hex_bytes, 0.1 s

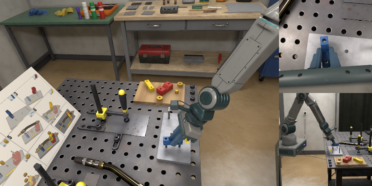R 80 571 431, -50 87 2, 2 0 100, 18. Base. Camera 626, -5 62 78, 100 8 0

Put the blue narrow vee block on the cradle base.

7F97FF80D800800800FF8800800800
